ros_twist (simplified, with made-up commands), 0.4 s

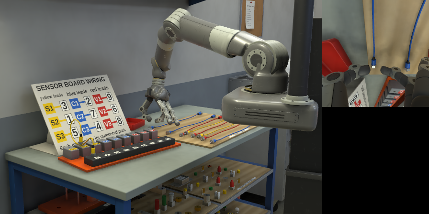R 621 -357 47, 4 24 -97, -96 28 3, 25, tips 0 -25 158, 30 122 160, 0 23 160, -30 124 157. Base. Camera -159 1385 506, 38 -90 -20, -92 -39 1

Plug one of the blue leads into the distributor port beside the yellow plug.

twist: {linear: {x: -0.001, y: 0.001, z: -0.071}, angular: {x: 0.05, y: 0.00, z: 0.00}}
gripper: {position: 0.025}
thumb: {thumb_x: 0.000, thumb_y: 0.000, thumb_z: 0.000}
index: {index_x: 0.000, index_y: 0.000, index_z: 0.000}
middle: {middle_x: 0.000, middle_y: 0.000, middle_z: 0.000}
ring: {ring_x: 0.000, ring_y: 0.000, ring_z: 0.000}
cmd_vel: {linear: {x: 0.000, y: 0.000}, angular: {z: 0.000}}
